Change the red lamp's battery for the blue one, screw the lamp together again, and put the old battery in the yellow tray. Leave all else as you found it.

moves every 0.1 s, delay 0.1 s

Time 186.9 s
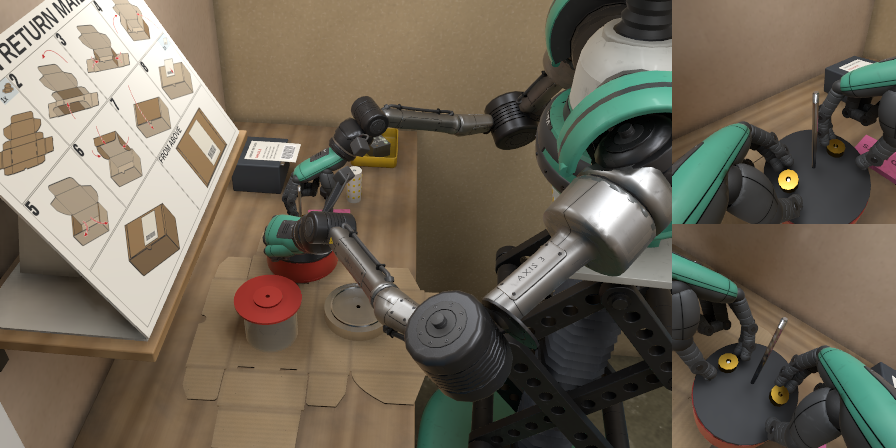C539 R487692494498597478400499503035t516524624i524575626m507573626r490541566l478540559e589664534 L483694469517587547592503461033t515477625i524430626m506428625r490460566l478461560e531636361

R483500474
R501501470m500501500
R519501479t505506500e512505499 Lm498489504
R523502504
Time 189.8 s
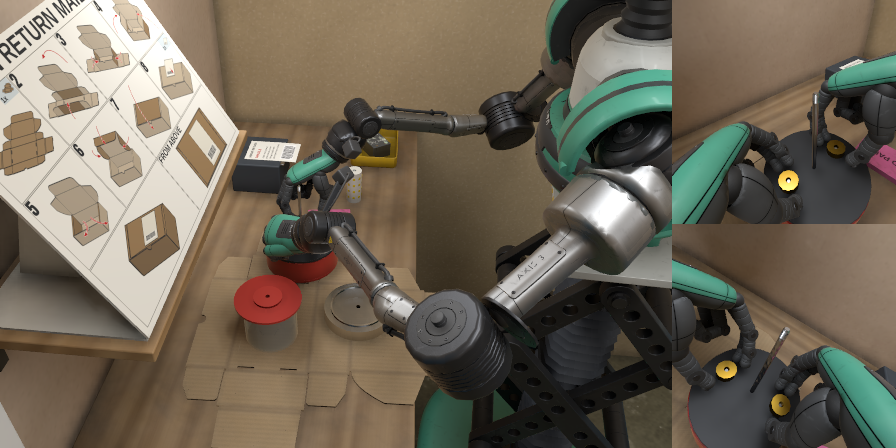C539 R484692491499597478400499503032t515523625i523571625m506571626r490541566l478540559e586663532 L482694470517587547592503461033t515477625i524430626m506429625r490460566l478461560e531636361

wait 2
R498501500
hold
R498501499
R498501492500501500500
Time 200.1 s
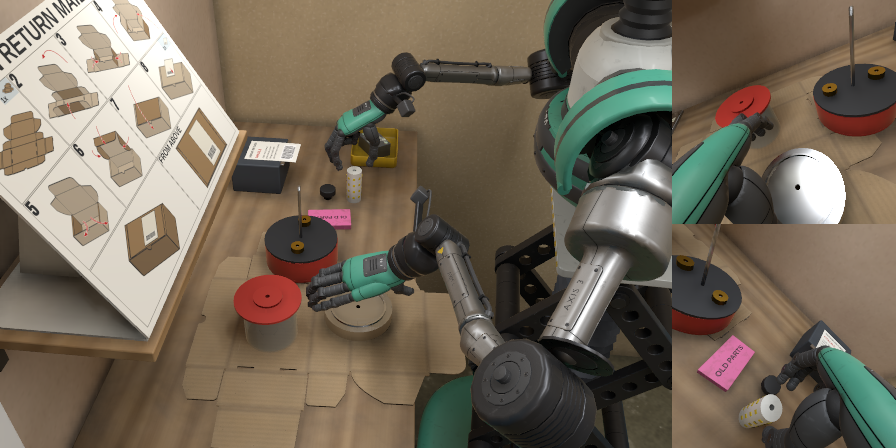C539 R509687532500600500400500494046t515516625i524577626m506578625r490541566l478540559e614649558 L510697441496596528600503502096t515534609i521373610m504372611r487372607l471379588e548636343

R500520499t500504500i500495500m500495500 L499523502t500497503i500506505m500506505r500505504l501504504
R500518499t500504500i500495500m500496500 L499521502t500497502i500506504m500506504r500505504e498506505
R500515499t500504500i500495500m500495500 L500517501t500497502i500506504m500505504r500504504l500503503e498504504
R500510500t500504500i500495500m500496500 L499511501500500500500t500497502i500506504m500505504r500505504l500504504e499503503
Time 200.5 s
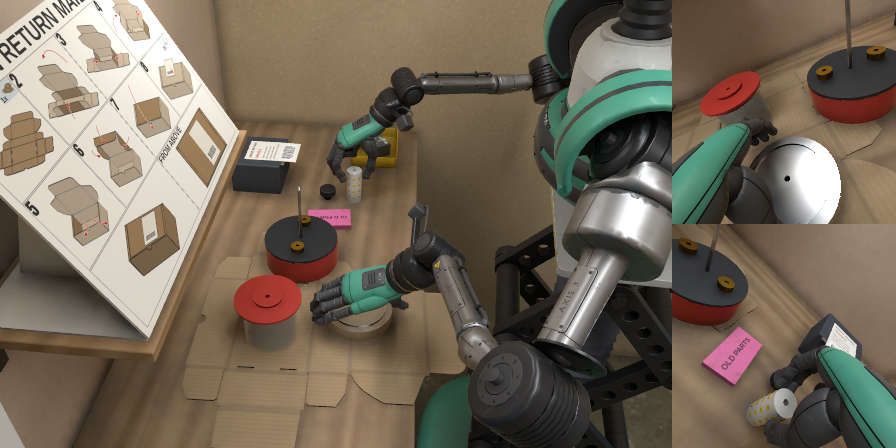C539 R509695531500600500400500494035t515522625i524571626m506572625r490541566l478540559e615651556 L510706442496596527600503502096t515530613i521380615m504379616r488378612l472384593e548640346

Rt500505500i500494500m500496500 Lt500497502m500505503r500505504l500504504e501502502
Rt500505500i500494500m500496500 Lt500497502i500505503m500506503r500506504l500505504
R500500500t500502500i500494500m500496500 L500499499t500496502i500505503m500506503r500506504l500505503
Rt500500499i500499499m500496500 L500499499t500495502i500505503m500504503r500506503l500504503
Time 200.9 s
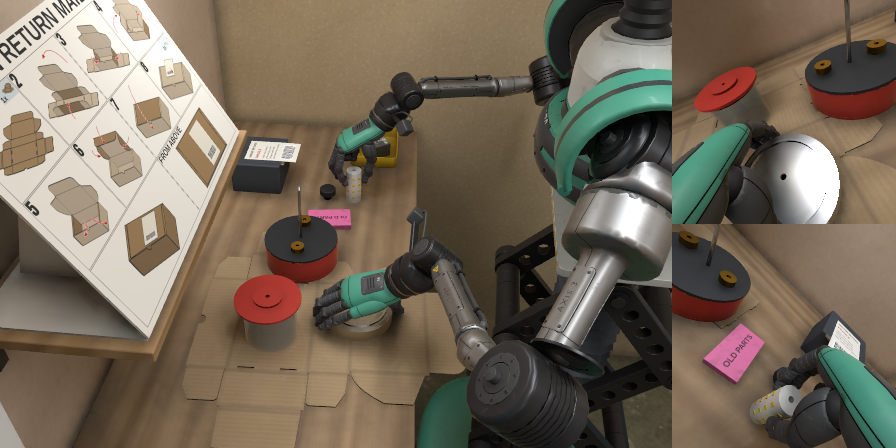C539 R509697531500600500400500494026t515525625i524566626m506567625r490541566l478540559e615652555 L510708442496596527600503502096t515525616i521386619m504386620r488384617l472390598e548641347

Rm500495500 L500498500t500495503i500499500m500504503r500506503l500505503
Rt500503499i500497499m500501500 L500498500t500501500m500504503r500506503l500505503
Rt501509499i499494499m500499499 L500498500m500505502l500504503
R500497500t501514498i499493499m500497498r500500497l501500497 L500496500t500497501i500504502m500501500r500503501l500501501
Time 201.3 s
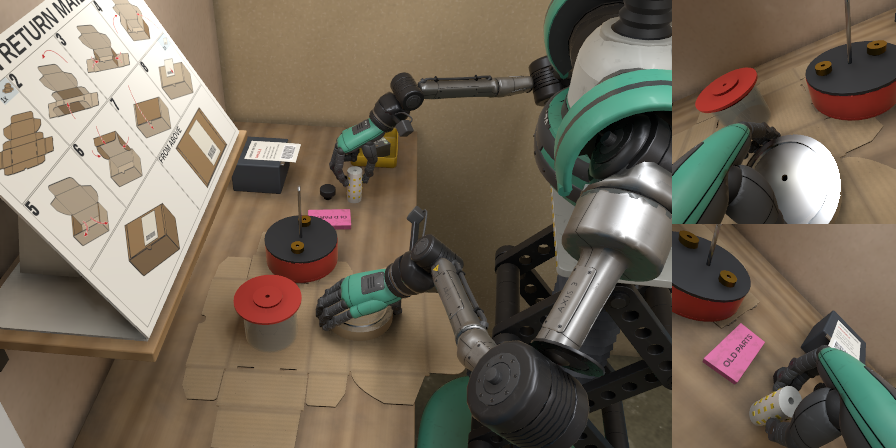C539 R509697531500600500400500494026t515524624i524564625m506565625r490541566l478540559e615652555 L510707442496596527600503502096t515523617i521386620m504390624r488392621l472396602e548640347

R500493500 L501493500t500490504i500507503m500500499
R500487500t501511497i499493498r500500497 L501488500t500485505i500509503m500502499
R500481500i499492498m499495499r500500497l500500498 L500483500m500505501
R500481500l500500498 L500483500t499492502i499510503m500507501r500504501
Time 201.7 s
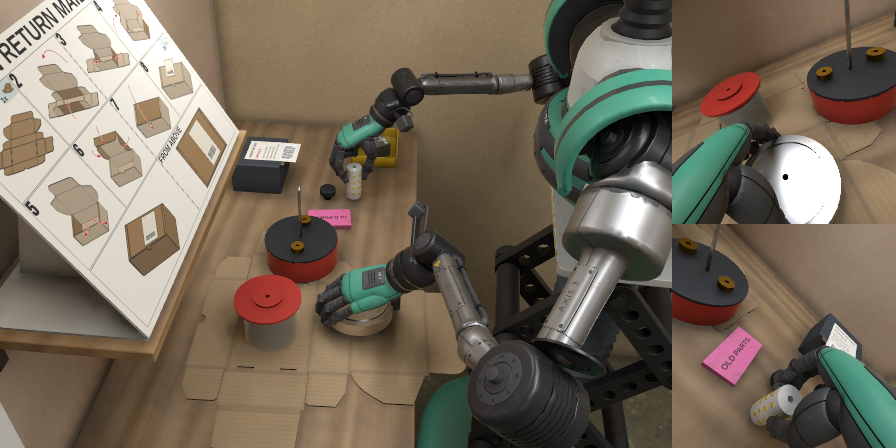C539 R509694531500600500400500494024t515526624i524565626m507565625r490541562l479540556e615651556 L510704442496596527600503502096t516516620i521387620m504388623r488393621l472396603e548640346

R500488500t501511498r500500497l500501498 L500490500t498494501m500508502r500503501
Rt501512498m500496498r500501497l501501498 L500497500t497494501i500511504
Ri498492498l500501498 Lr500505501
Rt502513497r500501498l500501498
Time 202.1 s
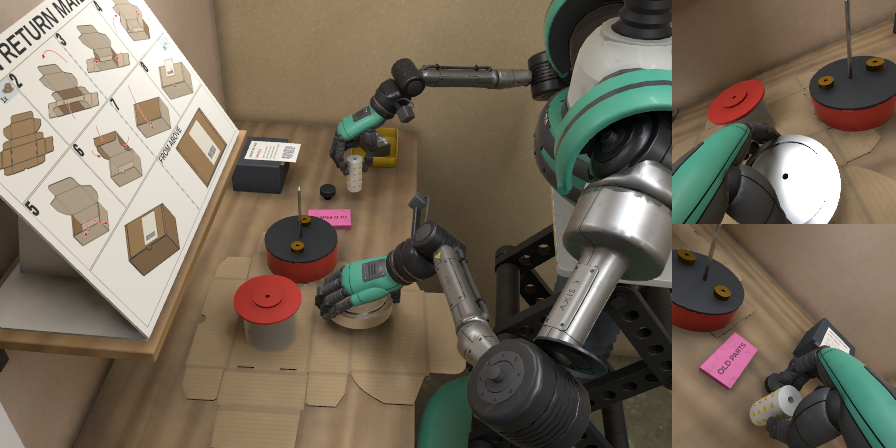C539 R509690531500600500400500494024t514525625i524564626m506564625r490541559l479541553e614650557 L510700442496596527600503502096t516517620i521387620m504389623r487393621l472396603e548638345

R496496498499502500500r499501498 L499495501
R488488495499506500500t502514497l500501499 L497484502
R479479490498510500500i499491497r500501499 L493472504
R470472486498513500500m500495498r500501499l500500499 L489462506501500500500
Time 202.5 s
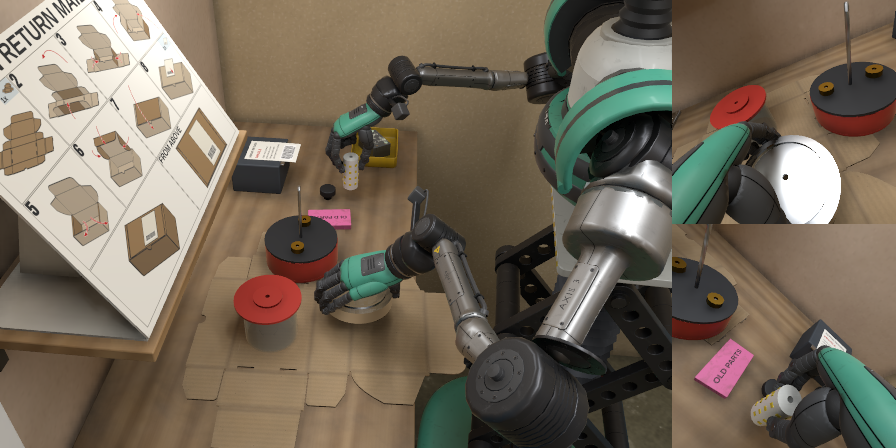C539 R506687530500600499400500499023t515526625i524564626m506564625r490542557l478542551e612651556 L509696442496596527600503502096t516517620i521388621m504389624r487394621l472396603e547638345

R465467484498515500500 L484457509502500500500t497494501r501504501e485488503
R463465483498516501500t502514496 L480456511502500500500
R463465483497516501500t502515496i498491497 L476459514502501500500
R464465483497515501500 L471463517502501501500
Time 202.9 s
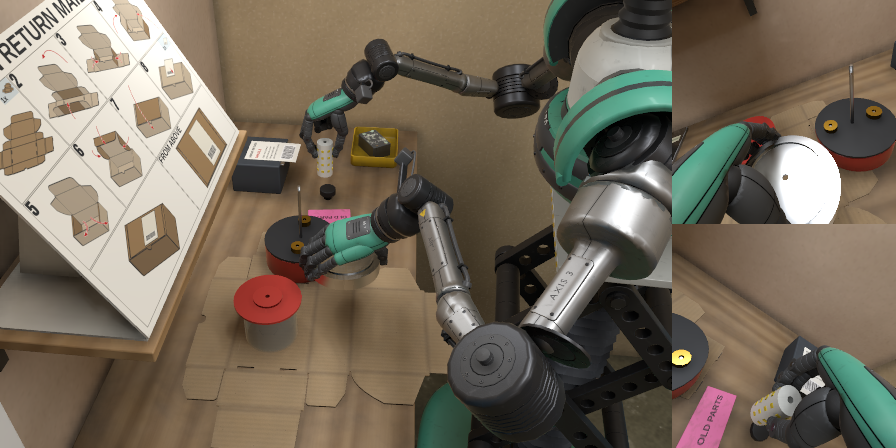C539 R492673524499600495402500520023t515526624i524564626m506564625r490543556l478542551e594656549 L502679446496595529600503502096t515518620i521388621m504390624r488394621l472396603e542634347

R467467485498514501500i498490497 L467469520502500501500
R472472488498513501500 L464474521503500501500
R481481491499510500500 L467477520
R491491496 L473479516502500501500e484495517
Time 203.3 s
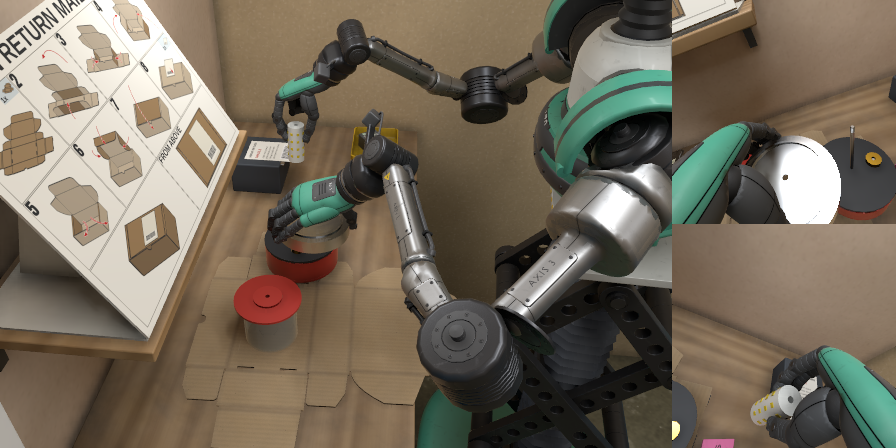C539 R479661518497600492408500539023t515526624i524564625m506564625r490543556l478542551e575653540 L488667455496594532600504502096t515518620i521388621m504390624r488394621l472396603e534633355

L483484511
L493491504
L499497501
R501499499500500501500
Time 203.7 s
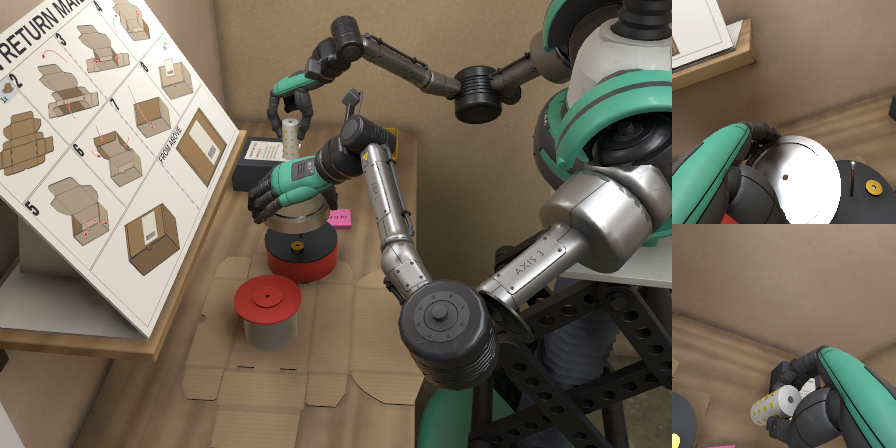C539 R477660518497600492409500541023t515526624i524564625m506564625r490543556l478542551e572652538 L482662459496594534600504502096t515518620i521388621m504390624r488394621l472396603e529631360

L500500500501500500500
R500500500
hold
L501500505
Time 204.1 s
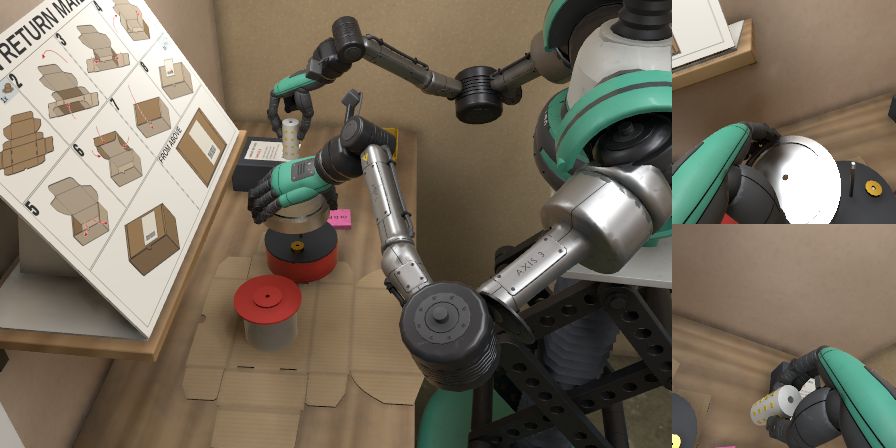C539 R477660517496600492409500541023t515526624i524564625m506564625r490543556l478542551e572652538 L482662459496594534600504502096t515518620i521388621m504390624r488394621l472396603e529631360

L500500516
L500500529
L499500539501499500500
L500500542e487505537
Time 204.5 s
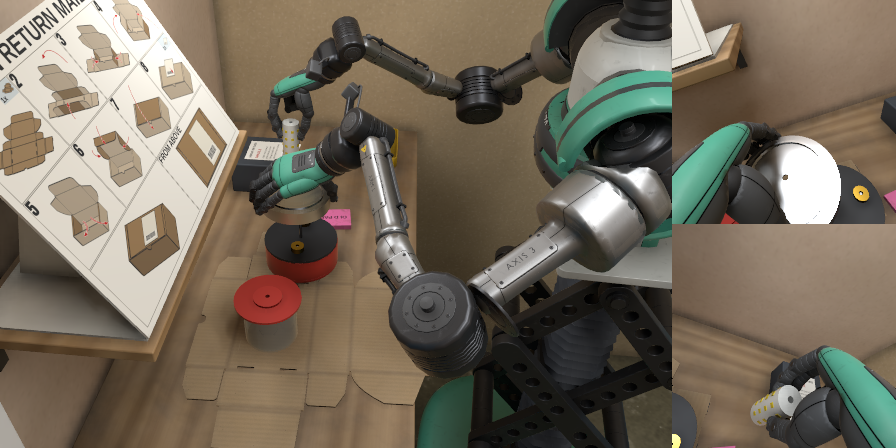C539 R477660517496600492409500541023t515526624i524564625m506564625r490543556l478542551e572652539 L482662467496594534600504502096t515518620i521388621m504390624r488394621l472396603e527633366

L500499537501500500500e489502533
L501503526
L500512512501500500500
L500515502
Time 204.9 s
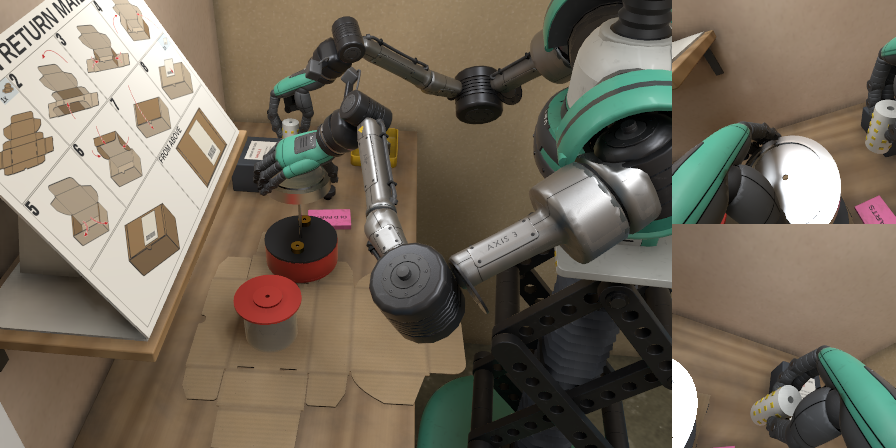C539 R477660518496600492409500541023t515526624i524564625m506564625r490543556l478542551e572652539 L483664480496593535600504502096t515518620i521388621m504390624r488394621l472396603e523635379

L500510499
L500503499
hold
hold
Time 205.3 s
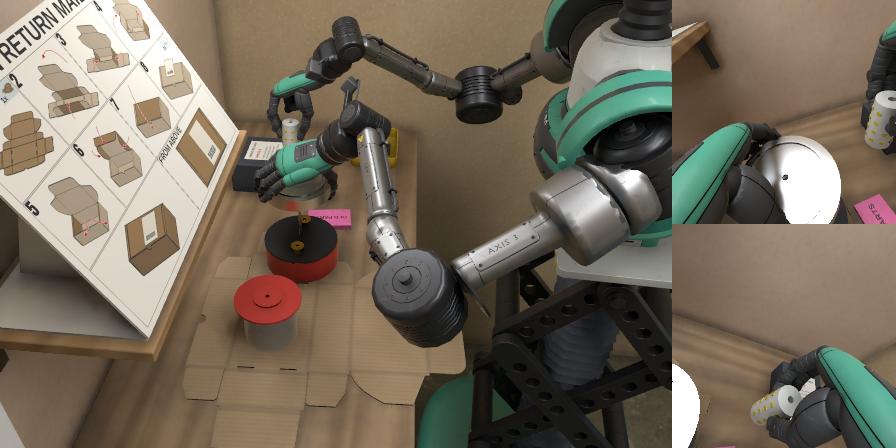C539 R477660517496600492409500541023t515526624i524564625m506564625r490543556l478542551e572652538 L483667480496593536600504502096t515518620i521388621m504390624r488394621l472396603e524637380

Lt499494501i500510503r500505501
Rt501514497i499489497m500496499
hold
L500498500
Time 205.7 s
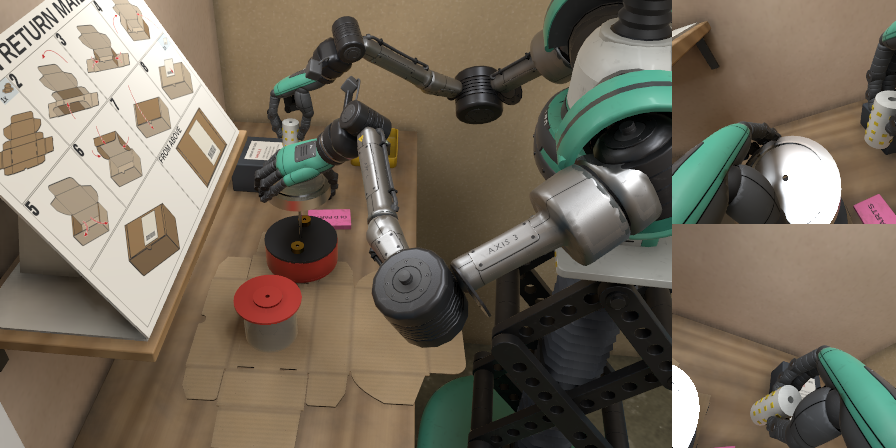C539 R477660517496600492409500541023t514526624i524564626m506564625r490543556l478542551e572652539 L483667480496593536600504502096t515518619i521389621m504390624r487395621l472396603e524637380

hold
hold
hold
L501502499
L502505499
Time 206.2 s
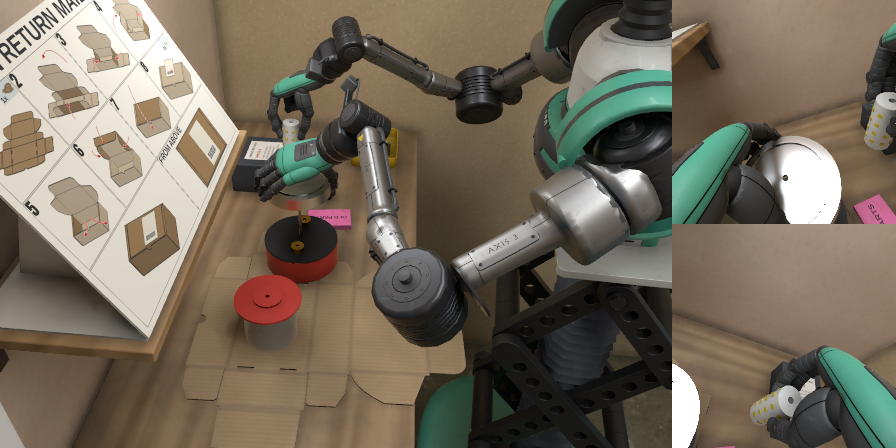C539 R477660517496600492409500541023t514526625i525564626m506564625r490543556l478542551e572652539 L483667480496593536600504502096t515518619i521389621m504390624r487395621l472396603e524637380

L502506499
L501505500
Rt503515496 L500504500
L500505500
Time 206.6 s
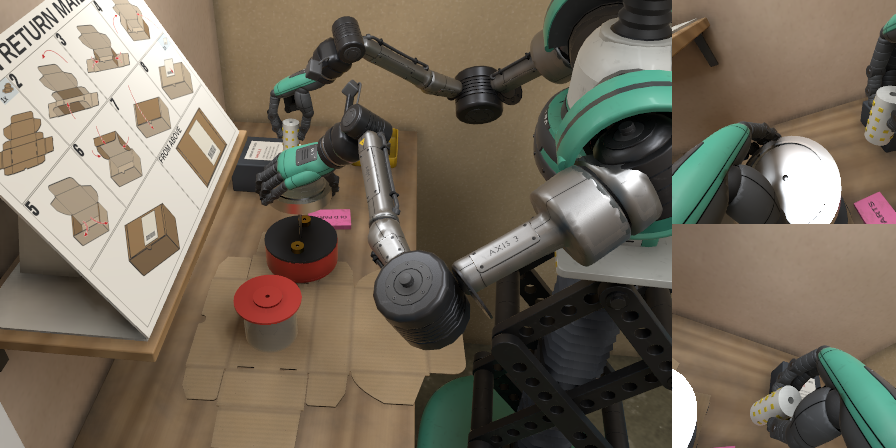C539 R477660517496600492409500541023t514526625i525564626m506564625r490543556l478542551e572652539 L483669480496593536600504502096t515518619i521389621m504390624r487395621l472396603e524638379

L500504500
L500504500
hold
hold
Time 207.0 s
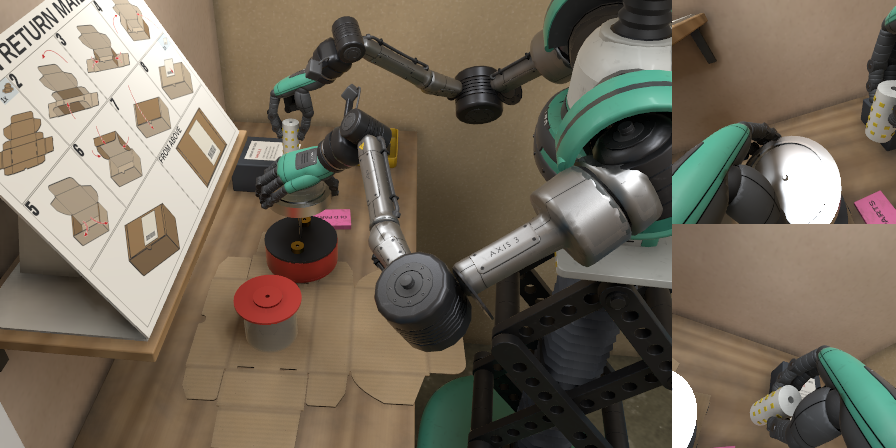C539 R477660517496600492409500541023t514526624i525564626m506564625r490543556l478542551e572652539 L483671480496593536600504502096t515518619i521389621m504390624r487395621l472396603e525638379

hold
L501510500
L501522500
L501535499e506509499
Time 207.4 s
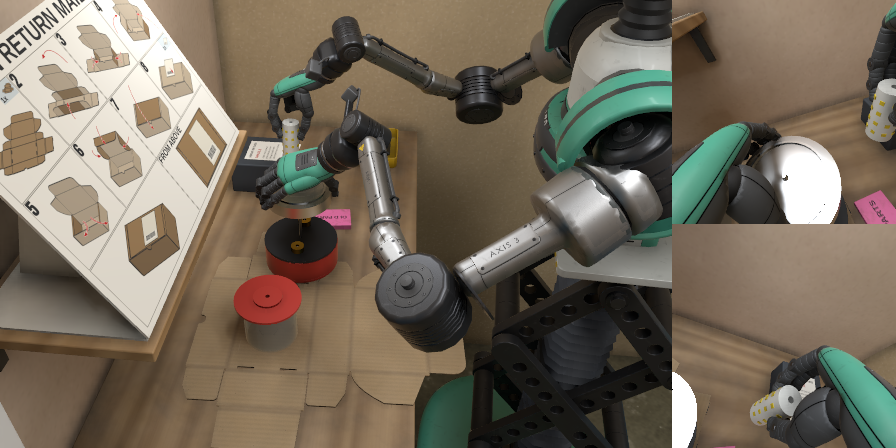C539 R477660517496600492409500541023t514526624i525564626m506564625r490543556l478542551e572652539 L483672480495593536600504502096t515518619i521389621m504390624r488395621l472396603e525639379

L500545499t496493502i499511504r501502501e507511499
L498543500t499490503i499509503m500505500r500499500e508512501
L500534500t501489503r500501500e508510501
L500525499
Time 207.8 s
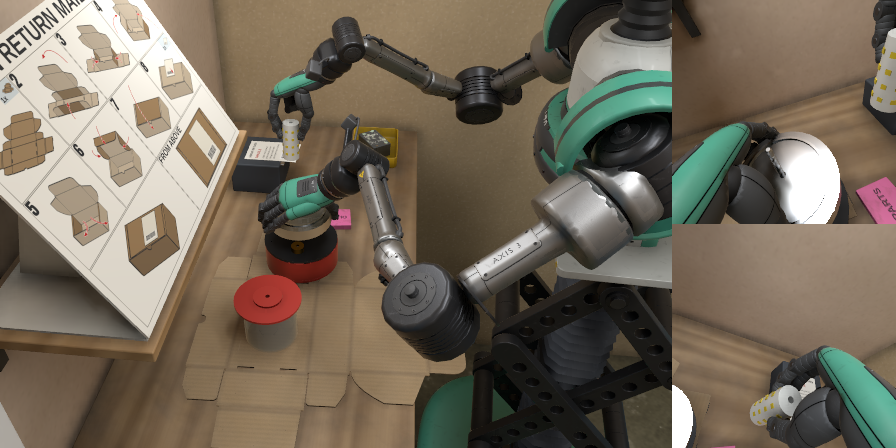C539 R477660517496600492409500541023t514526624i525564626m506564625r490543556l478542551e572652539 L483687480496593536600503502096t515518619i522388620m504390624r487395622l472396603e528643379

L500518499t500492502m500507501r501503501
L499510499
hold
Rt504515496i497489496
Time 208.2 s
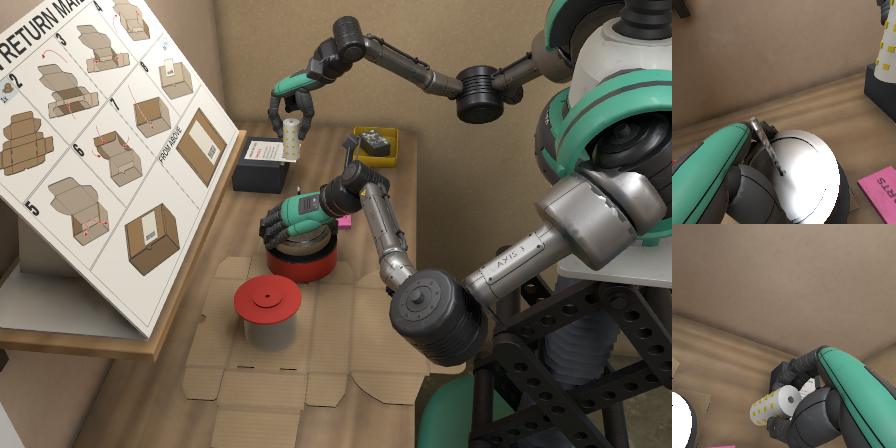C539 R478660517496600492409499541023t514526624i525564626m506564625r490543556l478542551e572652538 L483694480495593536600505502096t518516620i522386619m504388623r488394621l472396603e530645379

hold
R499499499500499500500 Lt499495501i499509503m500506501
R500495491500496500500 Lt500498500i500503501m500502500r500501500
R502489481501491500500 Lt500501500i500499500m500499500r500499500
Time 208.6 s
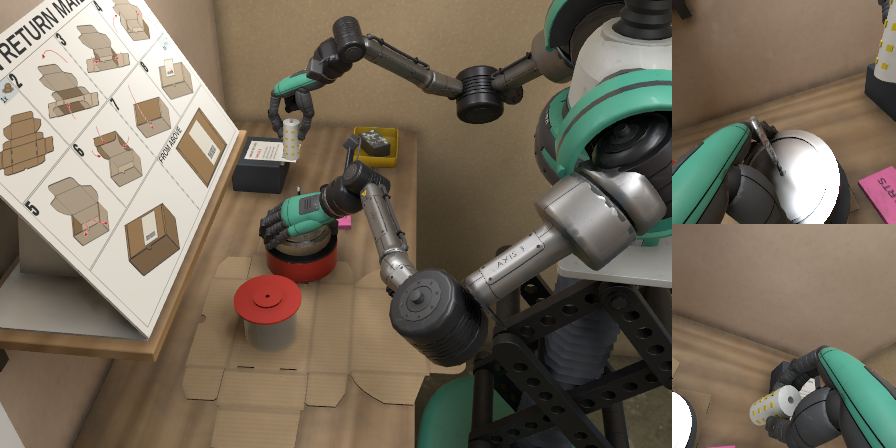C539 R478660517496600492409500541023t516526624i523564625m506564625r490543556l478542551e572652538 L483694480494593536600505502096t518517620i522386619m504388623r488394621l472396603e530645379

R504482468502486499500t501515497 L499502500t500501499i500498499m500498499r500498500l500498499
R505477460503484499500 Lt500502499i500498499m500498499r500498500l500497498
R505474455502482500500 L500499499t500502499i500498498m500498498r500498499l500497498
R505475456502482500500 L500497499t499505497i500495496m500493495r500494496l500493495
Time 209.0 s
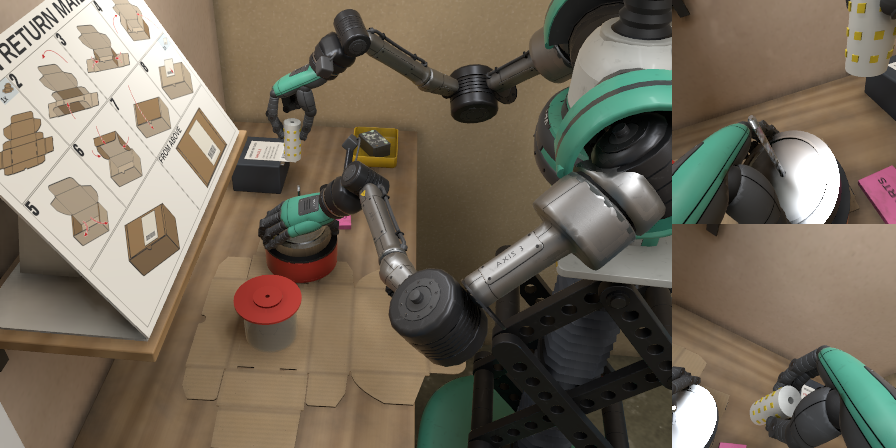C539 R479653506498600494403499525023t515525625i523564625m506563625r490543556l478542551e568650536 L483694480495593536600504502096t518519619i522384618m504386622r488392621l472395602e530645380

R506482460502483500500 L500486500t501508495i499494495m500491493r500488492l499487490
R505490467502484500500 L500474500501500499500t498507496i499496497r499486491
R504502479502488500500 L499468494508501495500r499491494l500493494
R502510490501493500500 L498471487517502491500e504490468
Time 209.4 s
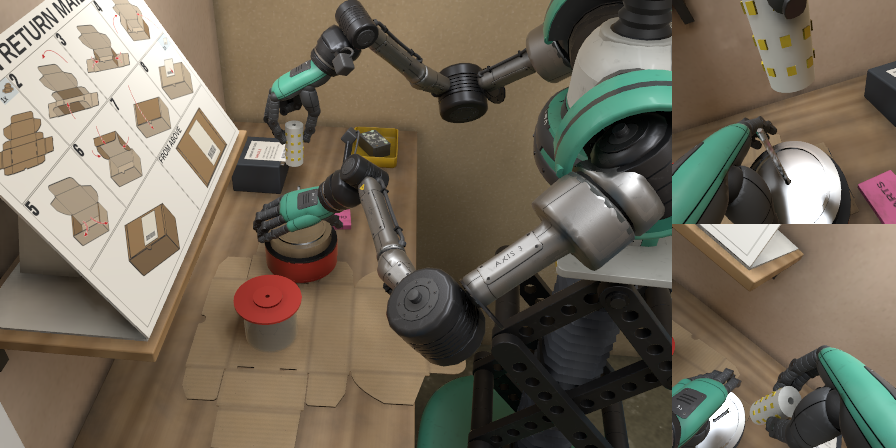C539 R480646489499600497400499501023t515525625i523564625m506563625r490543556l478542551e561647531 L483689480496593537600504502096t518527614i521378614m504378615r488380614l471384593e529644379

R500510497500497500500 L497478475524502490500t499500499e514490451
R500504499e502500504 L497484464528502492500m500501500
L497488456530499497500
L499491454530496501500
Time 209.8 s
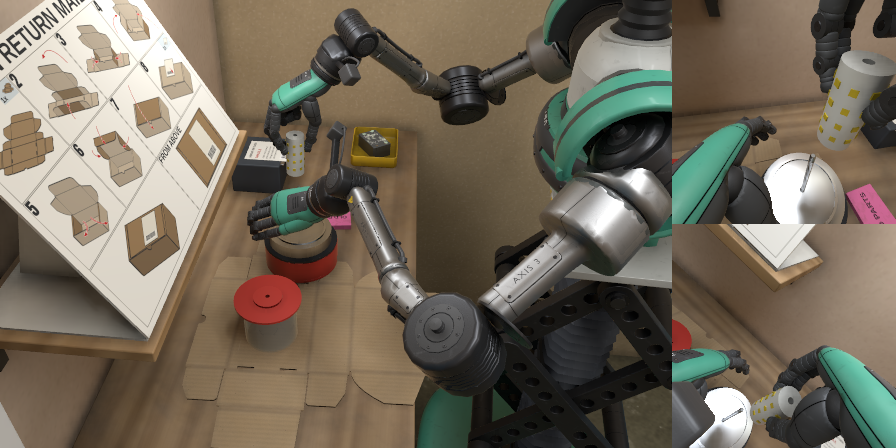C539 R481649487499600498400499494023t515525625i523564625m506563625r490543556l478542551e562648531 L482679472508578562600491499096t515527614i521378613m504377615r487377611l472382592e534640362

L501494456528492505500r500501500
L502495461525488508500
L503497468522486508500
L503498472520485508500
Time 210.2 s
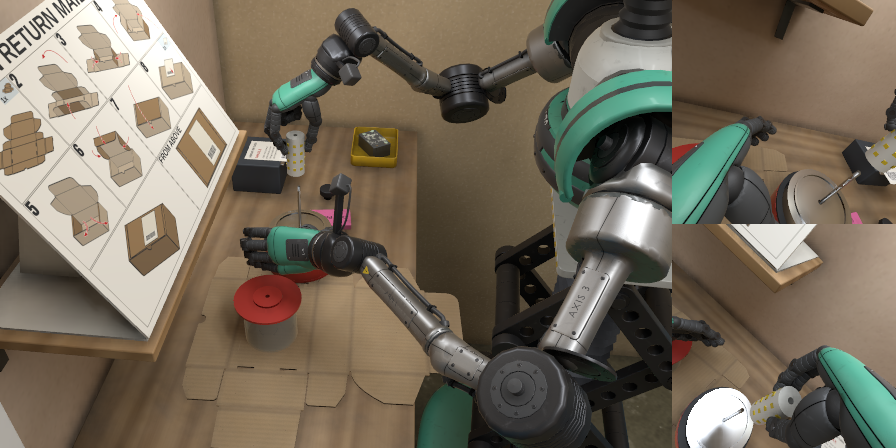C539 R481649487499600498400499494023t515525625i523564625m506563625r490543556l478542551e562648532 L481675455497548587600495507096t513527614i521378613m504378615r487377611l472382592e552641344

L502499476517485507500
L501500480514486505500e555537523
Rt501515496i499489497 L500500487509489503500
L500501494
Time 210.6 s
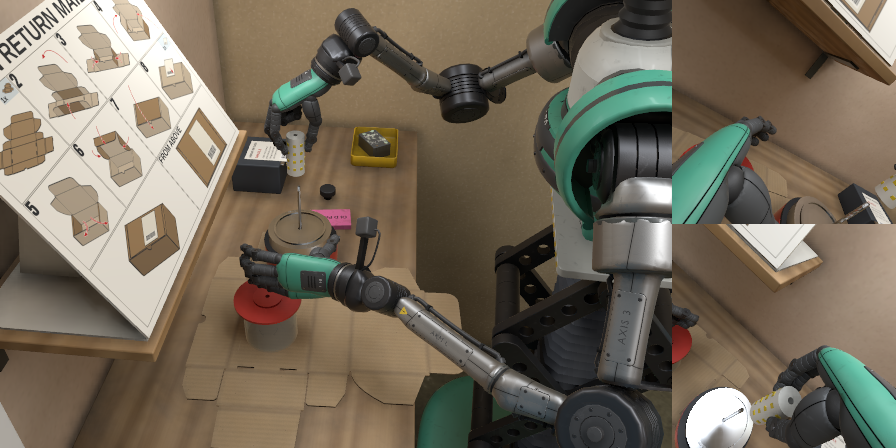C539 R481649487499600498400499494023t515525625i523564625m506563625r490543556l478542551e562648532 L481673446475525594597500525096t513527614i521378613m504378615r487378611l472382592e576656348

hold
hold
L500501500
hold
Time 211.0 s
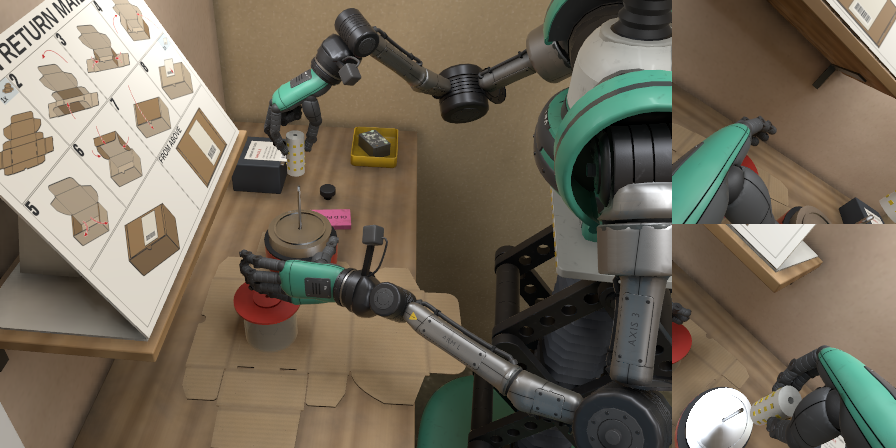C539 R481649487499600498400499494023t514526625i524564625m506564625r490543556l478542551e562648532 L480673444470522593595500530096t513527614i521378613m504378615r487378611l472382592e580659350

hold
hold
L500501500
hold
hold
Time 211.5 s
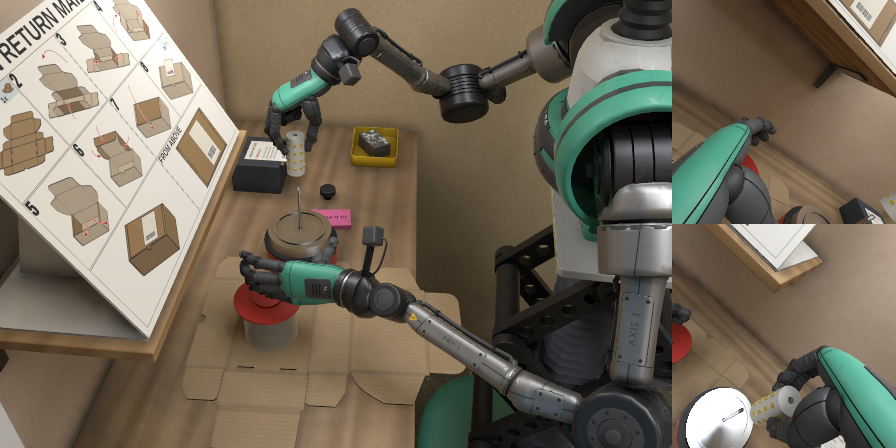C539 R481649487499600498400499494023t514526625i524564625m506564625r490543556l478542551e562648532 L480673444470522593595500530096t513527614i521378613m504378615r487378611l472382592e580659351

R500500499 L501499499t502500500i500501501r500499500l500501501
R501502493 L501496490500499500500t502496503i500505504m500504503r500503503l500505505
R503504487501500499500 L502495478i500506504r500504503
R504505486 L503501465500498500500t500496503i500506504m500504504r500505504
R503504488 L503511458500498500500m500504503r500504503
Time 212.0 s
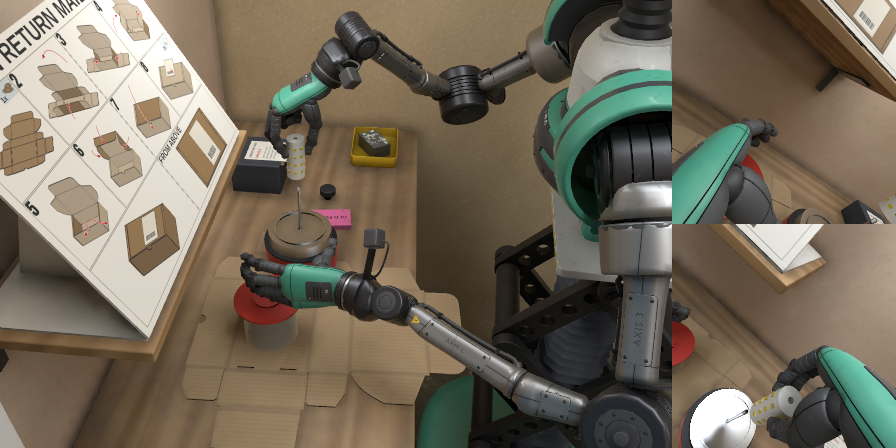C539 R481650484500600498400500494023t514526625i524564625m506564625r490543556l478542551e562648530 L481672440469522593595500531096t515524616i521382617m504381617r487380613l472386595e582657348

R502504493 L503521456500498500500r500503502
R501503498 L503527458500498500500t500499500i500501500m500501500
R500503501 L503532462501497500500t500497501i500503502m500502501
R500504501 L501535466501497500500t501500500i500499500m500500501
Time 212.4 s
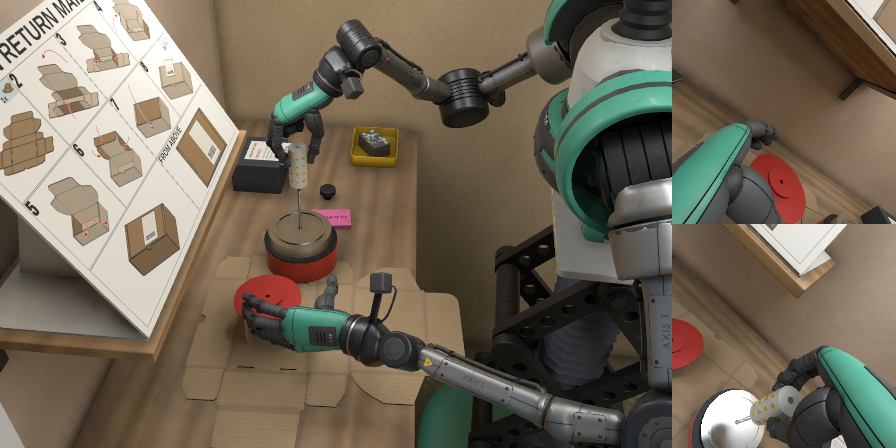C539 R482652481500600499400500494023t514526625i524564625m506564625r490543556l478542551e562649529 L481679422467522592594500534096t515522618i521385619m504384620r487384616l472387596e591654344

R500505500 L499537474500497500500i500499500
R500505500 L498535483t500501500i500499499m500499500
R499504500 L495525498500498500500
R500503500 L494515508
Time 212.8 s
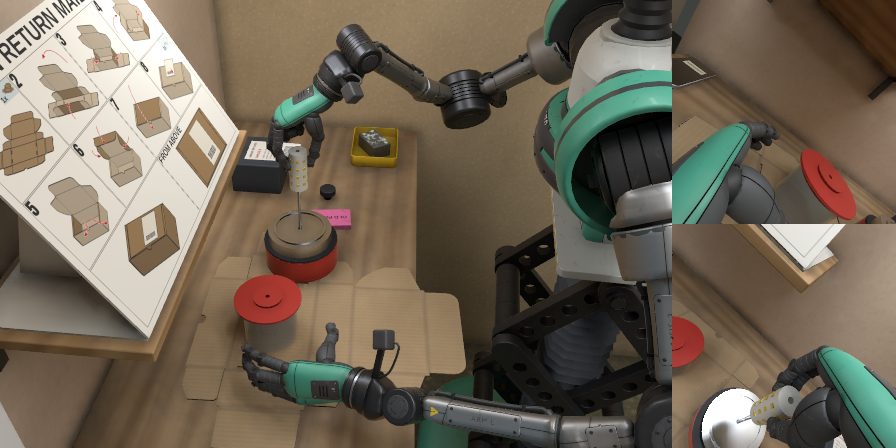C539 R482654481500600499400500494023t514526625i524564625m506564625r490543556l478542551e563650529 L481694411464521591593500537096t515521618i521385619m504384621r487384616l472387596e595657349

R500502500 L495505510
hold
hold
hold
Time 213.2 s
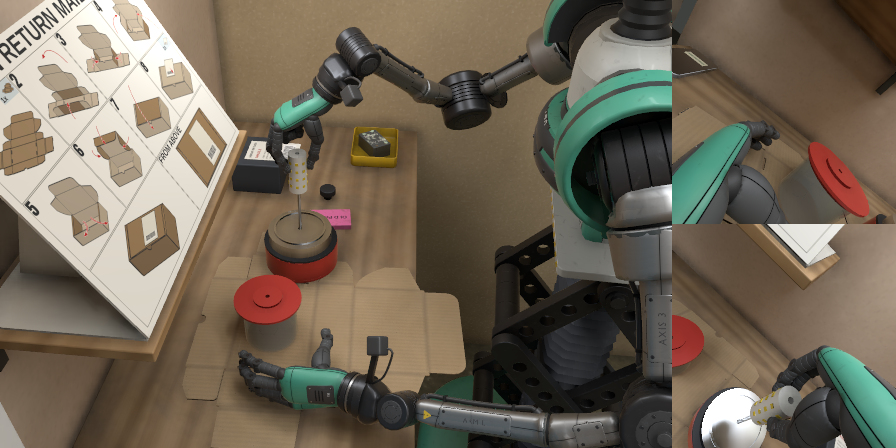C539 R482655481500600499400500494023t514526625i524564625m506564625r490543556l478542551e563650529 L479698414463521590592500538096t515521618i521385619m504384620r487384616l472387596e593661353

hold
hold
hold
L500499499
hold
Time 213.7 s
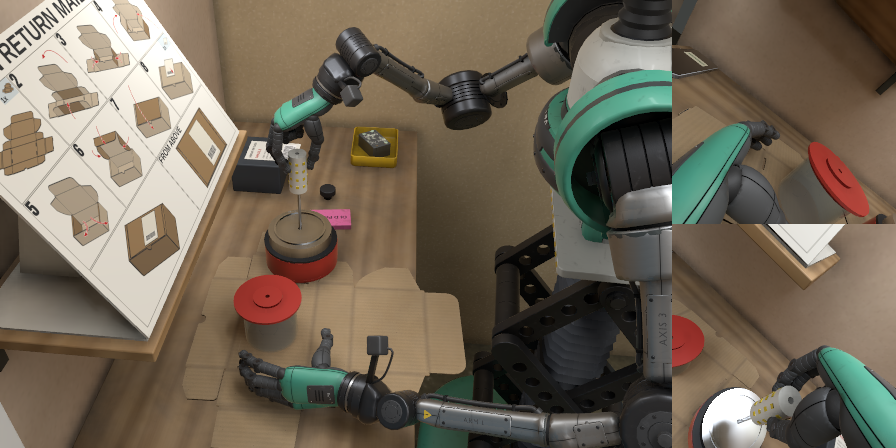C539 R482655481500600499400500494023t514526625i524564625m506564625r490543556l478542551e563650529 L479698414463521590592500538096t515521618i521385619m504384620r487384616l472387596e594660353

hold
hold
R500511501t503517496i498488496 L495500511t500493504i500505503m500506503r500505503l500505503
R500522500 L490501522
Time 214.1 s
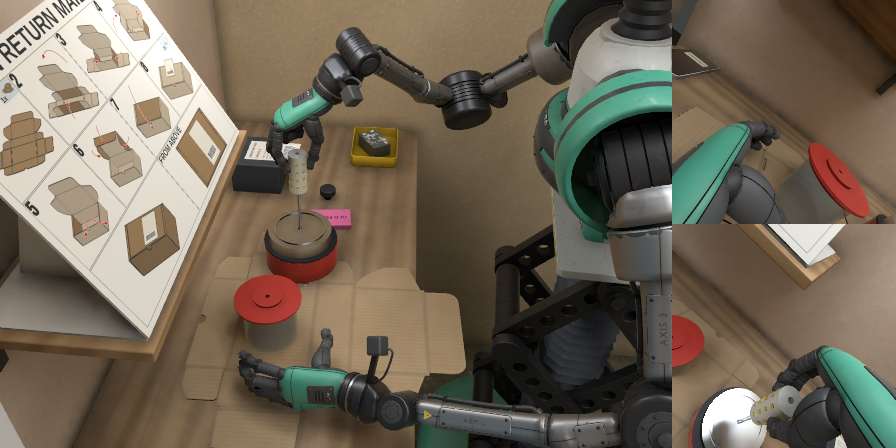C539 R482655481500600499400500494023t514526625i524564625m506564625r490543556l478542551e563650529 L479698414463521590592500538096t515521618i521385619m504384621r487384616l472388596e593660352

R500532500 L487501530t500492504i500505503m500506503r500505503l500505503
R500535500 L487501531500499500500t500492503i500505503m500505503r500504503l500505504
R501536500 L488501528i500505503m500505502r500504502
R501532500 L490501524t500496501i500506502m500505501r500505502
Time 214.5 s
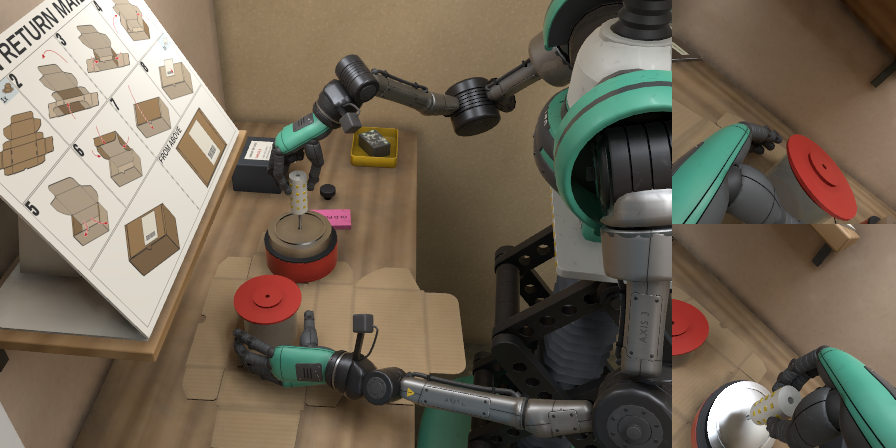C539 R482668481500600499400500494023t514526625i524564625m506564625r490543556l478542551e568654530 L474698426462521590592500539096t515511623i521392623m504392625r487391621l471394601e589665359

R500525500 L493500517t500495501i500505502m500505500r500506501l501503502
R500517500 L495500511t500494500m500505500l500503502
R500509500 Lt500499500i500506501m500505500r500505500l500503502
Li500502500m500505500r500504500l500503502
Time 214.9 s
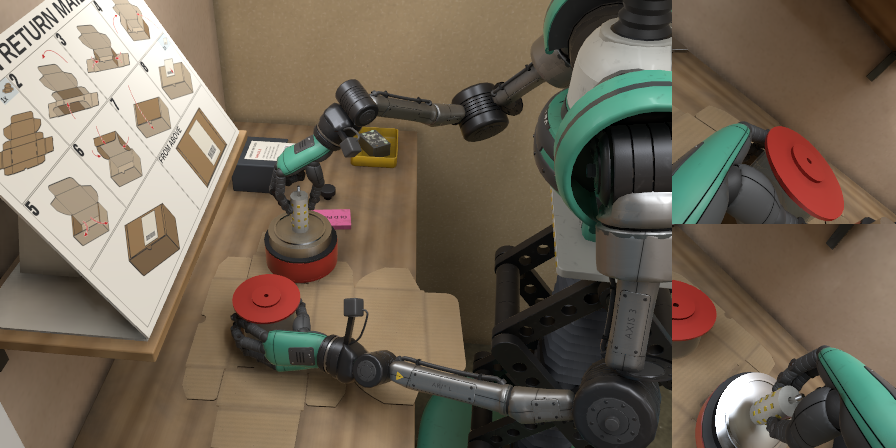C539 R482678481500600499400500494023t514526625i524564625m506564625r490543556l478542551e572657530 L471698432462521590592500539092t515505624i521397625m504399625r488397622l472399604e585667364

L500500500i500498500m500505500r500504500l500504502
Lt500499500m500505500r500504500l500504502
Lt500496501i500503501m500501500r500506500l500503501
Lt500489502i500508502m500501500
